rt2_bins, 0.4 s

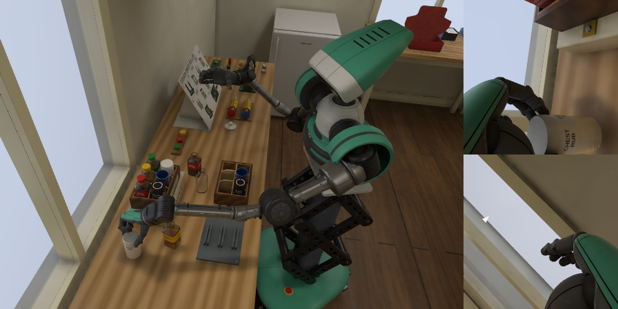R 438 -260 385, 31 95 10, 89 -33 31, 96, tips 15 -12 123, 21 106 124, 4 106 125, -13 107 122, -28 104 102. L 746 256 106, 38 28 -88, -59 81 0, 43, tips 16 -16 124, 24 -75 125, 6 -74 125, -10 -40 62, -21 -39 56. Base. Camera 542 948 1061, -11 -75 -66, -99 11 5

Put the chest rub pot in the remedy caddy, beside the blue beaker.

0 128 128 128 128 128 128 0 128 128 128 128 128 128 128 128 128 128 128 128 128 128 128 128 127 192 128 128 128 180 128 128 128 128 128 128 128 128 128 128 128 125 127 128 126 128 128 128
